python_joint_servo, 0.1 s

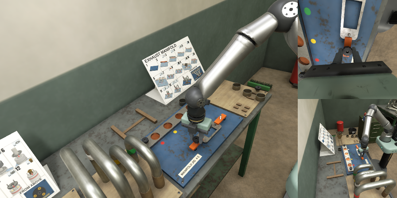R joints 10 43 50 111 -45 48 -38, 462 229 45, 0 0 -100, -97 -23 0, 30. Torso joints 535. Base. Camera 133 662 675, 67 -47 -58, -66 -74 -16
arm.servo_j([0.173, 0.754, 0.877, 1.938, -0.788, 0.834, -0.663])
arm.gripper.move(0.030)
torso.move(0.535)
base.move(0.000, 0.000, 0.000)

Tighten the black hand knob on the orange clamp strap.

arm.servo_j([0.096, 0.700, 0.764, 1.935, -0.683, 0.782, -0.272])
arm.gripper.move(0.000)
